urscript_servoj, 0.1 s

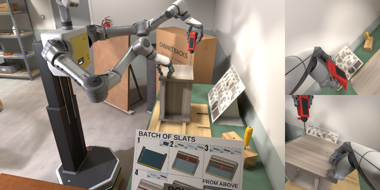R joints 59 43 -46 115 45 -81 80, 685 -70 1076, 4 36 -93, 100 -2 3, 24, tips 15 31 134, 24 70 136, 7 71 135, -11 70 131. L joints 85 36 -46 68 57 -81 30, 849 150 1222, 7 2 -100, -97 22 -6, 36, tips 12 -10 136, 26 -60 136, 6 -64 138, -12 -53 132. Torso joints 862. Base. Camera 807 -1200 1509, -20 87 -45, 98 21 -3
servoj([1.0249, 0.7493, -0.7994, 2.0046, 0.7834, -1.4102, 1.3912]) # right
rq_move(197) # right
set_thumb([0.015, 0.031, 0.134]) # right
set_index([0.024, 0.070, 0.136]) # right
set_middle([0.007, 0.071, 0.135]) # right
set_ring([-0.011, 0.070, 0.131]) # right
servoj([1.4881, 0.6269, -0.7999, 1.1803, 1.0031, -1.4121, 0.5222]) # left
rq_move(167) # left
set_thumb([0.012, -0.010, 0.136]) # left
set_index([0.026, -0.060, 0.136]) # left
set_middle([0.006, -0.064, 0.138]) # left
set_ring([-0.012, -0.053, 0.132]) # left
set_torso([0.862])
set_base([0.000, 0.000, 0.0000])

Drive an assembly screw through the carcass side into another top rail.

servoj([1.0038, 0.7455, -0.7995, 1.9956, 0.7946, -1.3959, 1.3930]) # right
set_thumb([0.016, 0.030, 0.134]) # right
set_middle([0.007, 0.070, 0.135]) # right
set_ring([-0.014, 0.078, 0.135]) # right
servoj([1.5065, 0.6203, -0.8020, 1.1645, 0.9954, -1.4279, 0.5415]) # left
rq_move(204) # left
set_thumb([0.012, -0.057, 0.126]) # left
set_index([0.020, -0.034, 0.122]) # left
set_middle([0.005, -0.044, 0.128]) # left
set_ring([-0.011, -0.054, 0.131]) # left
set_base([0.000, 0.000, 0.0002])
